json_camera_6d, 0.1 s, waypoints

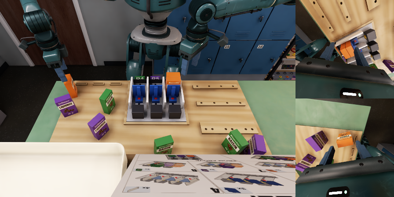R -340 -105 694, 1 64 77, -31 -73 61, 67. L 159 -119 650, 2 65 76, -67 58 -47, 62. Base. Camera 1447, -1 -65 -76
{"right": {"position": [-0.340, -0.105, 0.694], "rotation": [-0.952, 0.242, -0.189, -0.307, -0.726, 0.615], "gripper": 0.067}, "left": {"position": [0.159, -0.119, 0.650], "rotation": [0.745, 0.499, -0.442, -0.667, 0.576, -0.473], "gripper": 0.062}, "base": [0.000, 0.000, 0.000]}

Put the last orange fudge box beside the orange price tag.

{"right": {"position": [-0.340, -0.105, 0.694], "rotation": [-0.952, 0.238, -0.193, -0.306, -0.730, 0.611], "gripper": 0.067}, "left": {"position": [0.208, -0.111, 0.629], "rotation": [0.997, -0.073, 0.033, 0.077, 0.765, -0.639], "gripper": 0.062}, "base": [0.000, 0.000, 0.000]}
